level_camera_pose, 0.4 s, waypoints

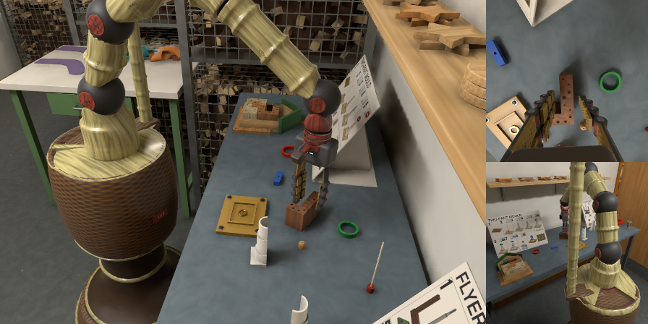R 168 626 763, -1 100 0, 80 0 -61, 47. Base. Camera 701, 0 56 83, 100 1 0
R542657441499600500580500439047 B500500500

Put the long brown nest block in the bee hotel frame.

R542657441499600500580500439006
